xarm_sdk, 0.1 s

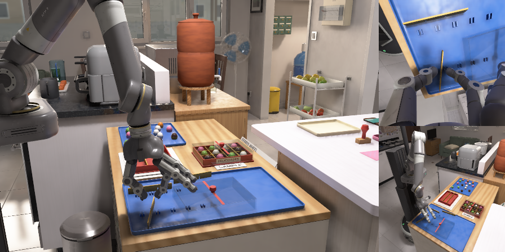R 347 -360 64, 9 -5 -99, 86 -50 10, 19, tips 0 -22 176, 30 124 157, 0 20 178, -30 124 157. Base. Camera -8 -1214 535, 47 83 -29, 87 -50 -1
arm.set_servo_cartesian([347.1, -359.7, 64.2, 174.1, -0.2, 60.2])
arm.set_gripper_position(104)
arm.move_thumb(0.0, -22.1, 175.6)
arm.move_index(30.3, 124.4, 156.8)
arm.move_middle(0.0, 19.9, 178.2)
arm.move_ring(-30.3, 124.4, 156.8)
base.move(0.0, 0.0, 0.0)

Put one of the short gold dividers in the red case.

arm.set_servo_cartesian([339.2, -380.7, 61.1, 173.9, 0.2, 59.7])
arm.move_thumb(0.0, -22.3, 175.6)
arm.move_index(30.3, 124.5, 156.7)
arm.move_middle(0.0, 20.1, 178.3)
arm.move_ring(-30.3, 124.5, 156.7)
